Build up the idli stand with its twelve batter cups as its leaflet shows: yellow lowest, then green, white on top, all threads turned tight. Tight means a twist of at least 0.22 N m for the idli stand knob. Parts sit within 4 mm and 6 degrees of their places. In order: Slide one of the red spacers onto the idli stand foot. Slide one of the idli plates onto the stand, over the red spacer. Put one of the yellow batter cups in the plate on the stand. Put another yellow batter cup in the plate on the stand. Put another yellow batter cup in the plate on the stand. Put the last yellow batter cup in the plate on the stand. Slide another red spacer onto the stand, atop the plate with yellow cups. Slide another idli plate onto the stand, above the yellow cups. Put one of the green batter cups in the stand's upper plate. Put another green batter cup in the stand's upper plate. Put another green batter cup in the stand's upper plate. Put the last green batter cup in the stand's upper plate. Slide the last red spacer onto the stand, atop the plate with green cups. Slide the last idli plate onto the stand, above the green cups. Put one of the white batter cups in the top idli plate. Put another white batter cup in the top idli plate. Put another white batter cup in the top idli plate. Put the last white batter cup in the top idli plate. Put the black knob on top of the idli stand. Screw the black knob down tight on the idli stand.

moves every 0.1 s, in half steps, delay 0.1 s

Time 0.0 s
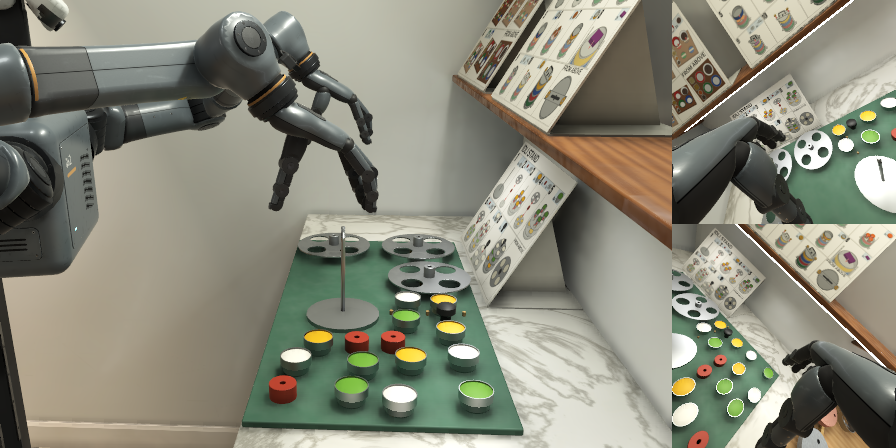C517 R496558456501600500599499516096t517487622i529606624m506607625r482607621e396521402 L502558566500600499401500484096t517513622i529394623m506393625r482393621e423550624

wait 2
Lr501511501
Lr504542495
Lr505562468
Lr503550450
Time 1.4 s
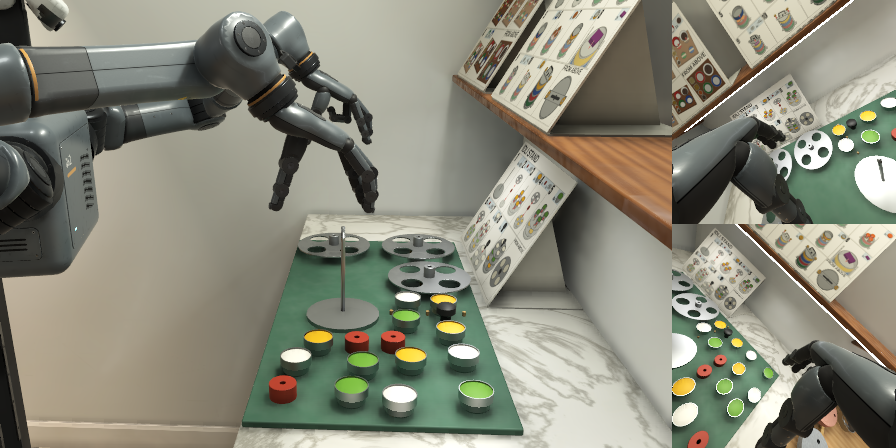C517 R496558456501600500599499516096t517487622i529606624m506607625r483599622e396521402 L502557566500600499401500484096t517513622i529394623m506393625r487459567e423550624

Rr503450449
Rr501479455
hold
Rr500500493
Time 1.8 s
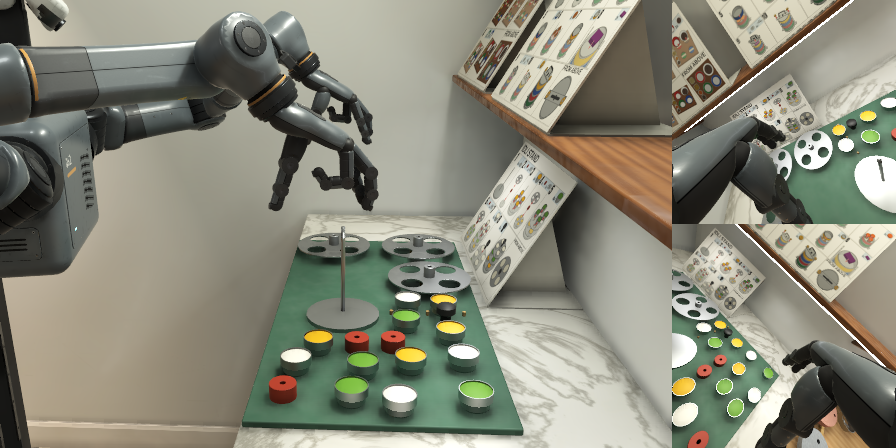C517 R496558456501600500599499516096t517487622i529606624m506607625r487540571e396521402 L502557566500600499401500484096t517513622i529394623m506393625r487459567e423550624

hold
Rr500500499 B505500500
B517500500
B529500500
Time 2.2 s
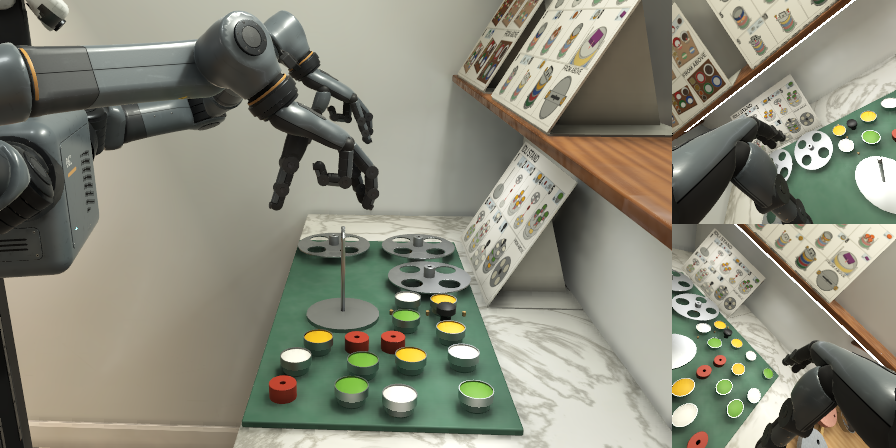C517 R497557456501600500599499516096t517487622i529606624m506607625r487540567e397521402 L502557566501600499401500484096t517513622i529394623m506393625r487459567e424550624

B532500500
B522500500
hold
hold
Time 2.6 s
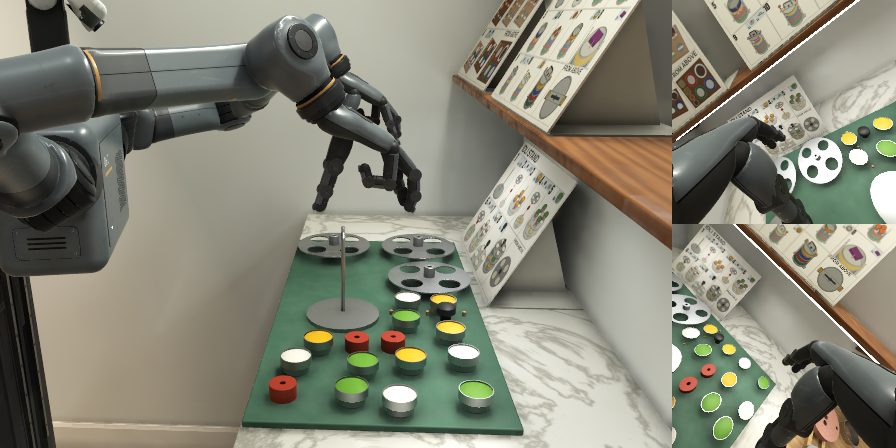C517 R512559458500600499599500516096t517487622i529606623m506607625r487540567e408521404 L517559569499600499401499484096t517513622i529394623m506393625r487459567e435550626

hold
hold
hold
hold
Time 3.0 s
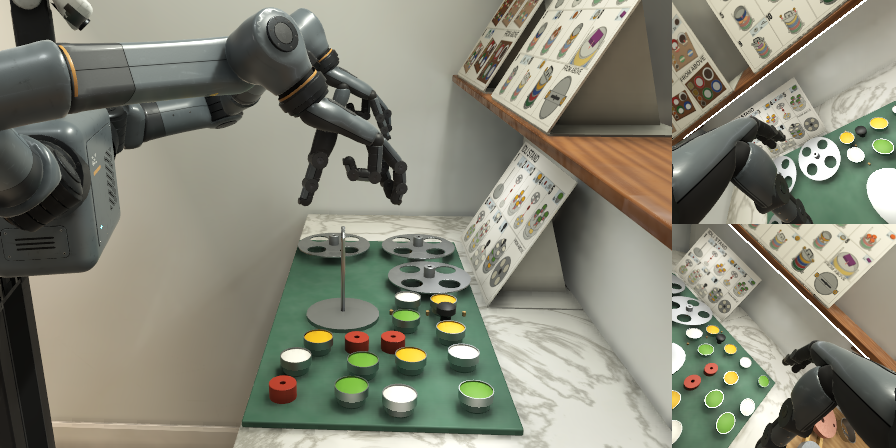C517 R506556458502600500599498516096t517487622i529606623m506607625r487540567e408521404 L511556568501600499401501484096t517513622i529394623m506393625r487459567e435550626

hold
hold
hold
hold
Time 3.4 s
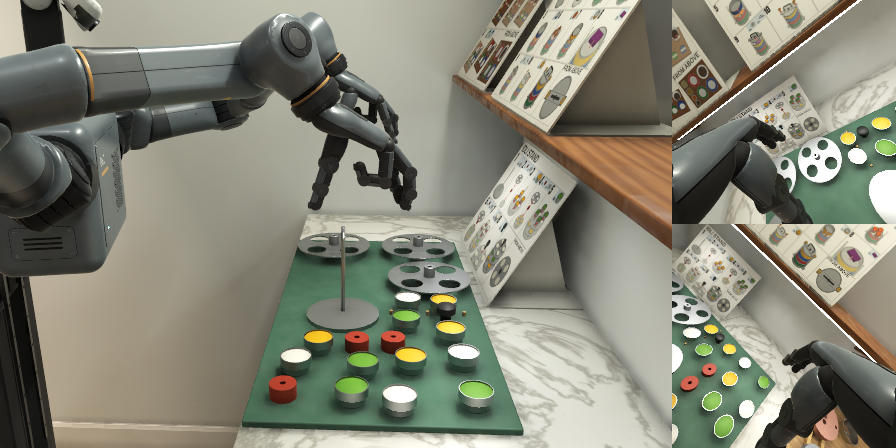C517 R509558458501600500599499516096t517487622i529606623m506607625r487540567e409521404 L514558568500600499401500484096t517513622i529394623m506393625r487459567e435550626

R513530520504496501500t500505501i500496501m500495500 L519524522496500501500t500495501i500504501m500505500
R526560541508490503500t500510502i499490501m500489500 L539552545492500499500t500490502i499510501m500511500
R529576550513488504500t500514502i499488501m500488500 L547564558488500500500t500486502i499512501m500512500
R526576555512488502500t500511501i499488500m500488500 L545564560488500498500t500489501i499512500m500512500
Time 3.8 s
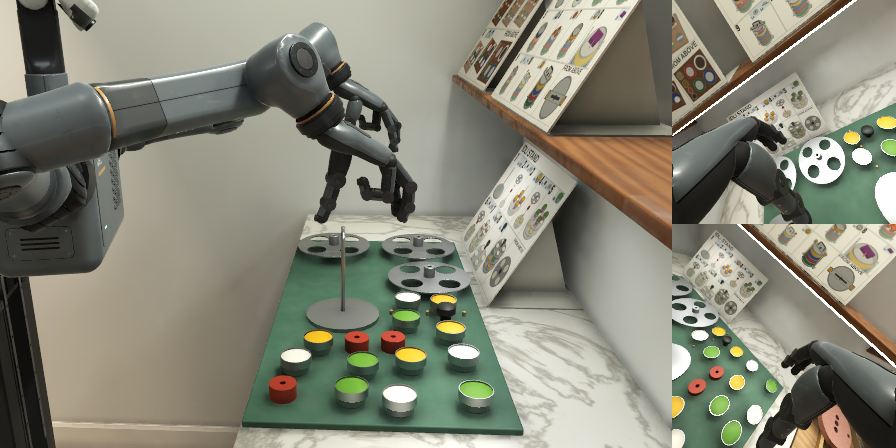C517 R511566463499600504598500521089t517493623i528598625m506599625r487540567e416531401 L518564574501600495401500484089t517507623i528402625m506401625r487459567e433554628

R521576560512486502500t500507500i499489500m500488500 L541564563487500496500t500493500i499511500m500512500
R519576560512486502500i499489500m500488500 L539564565487500496500i499511500m500512500
R522578557512488502500t500504498i500496500m500495500 L541564565486500498500t500496498i499511500m500512500
R524582557513488504500t500509500i500496500m500495500 L543566563486500498500t500491500i499511500m500512500
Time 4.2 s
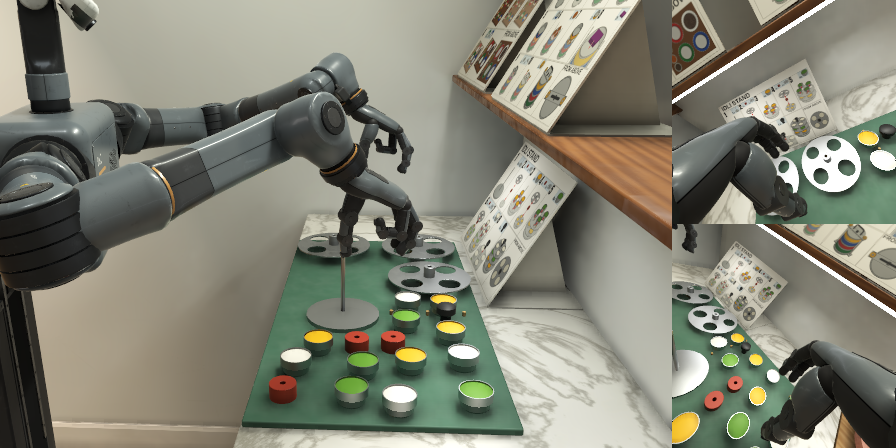C517 R516583476496599513595500530064t517503624i527584625m506584625r487540567e429552401 L528578588502599486401500484064t517497624i527417625m506416625r487459567e428561632

R524582555513486504500t500502500m500498500r500500499 L545566562488500498500t500489500i500505500m500505500
R524580555513486504500t500507500i499493499m500493499r500500498 L545566562489498495500t500489500i500505500m500505500
R522578555513488504500t500503500i500499500m500499500r500500499 L543564563487498496500t500490500
R522580555513488504500t500504500r500500501 L541564563488500498500t500498499i500505499m500504499
